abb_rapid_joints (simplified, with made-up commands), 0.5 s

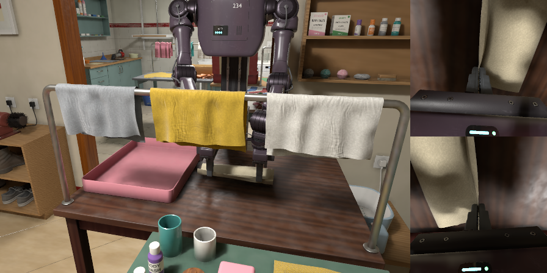R joints 26 -9 -24 51 -31 -81 -34, 499 4 35, -7 0 -100, 100 0 -7, 2. L joints 13 0 -4 71 -17 -87 -69, 498 179 36, -7 0 -100, -100 0 7, 2. Torso joints 891. Base. Camera 1380 200 510, -91 -22 -35, -24 97 0
T_ROB_R: MoveAbsJ [26.5,-8.7,-24.2,51.2,-31.1,-80.9,-33.9], v10, fine, tool0;
T_ROB_R: g_MoveTo 2.2;
T_ROB_L: MoveAbsJ [13.3,-0.3,-3.7,70.6,-17.0,-87.4,-69.3], v10, fine, tool0;
T_ROB_L: g_MoveTo 2.0;
Set_torso [890.5];
Set_base [0.0,0.0,0.0];

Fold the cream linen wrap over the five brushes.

T_ROB_R: MoveAbsJ [28.7,-9.0,-25.4,45.8,-29.4,-77.4,-34.9], v50, fine, tool0;
T_ROB_R: g_MoveTo 5.0;
T_ROB_L: MoveAbsJ [14.7,0.2,-4.5,66.7,-16.6,-84.7,-69.2], v40, fine, tool0;
T_ROB_L: g_MoveTo 0.0;
